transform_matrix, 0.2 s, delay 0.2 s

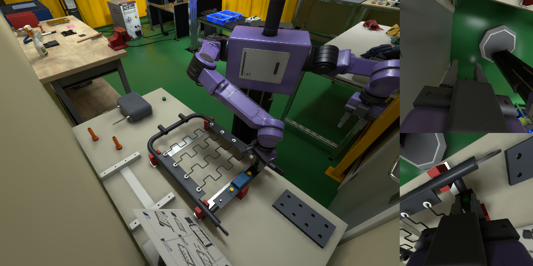R 494 67 90, 0 0 -100, 72 70 0, 23. L 341 351 250, 0 0 -100, -50 -87 0, 40. Base. Camera 979 -17 750, -65 -22 -73, -31 95 -2
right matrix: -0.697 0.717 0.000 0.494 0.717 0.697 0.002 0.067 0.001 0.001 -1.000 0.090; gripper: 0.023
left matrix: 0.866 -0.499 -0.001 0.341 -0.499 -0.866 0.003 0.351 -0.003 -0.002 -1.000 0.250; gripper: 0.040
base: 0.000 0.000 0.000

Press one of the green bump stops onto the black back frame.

right matrix: -0.697 0.717 -0.001 0.494 0.717 0.697 0.003 0.067 0.003 0.002 -1.000 0.090; gripper: 0.047
left matrix: 0.866 -0.499 -0.001 0.341 -0.499 -0.866 0.004 0.350 -0.003 -0.003 -1.000 0.251
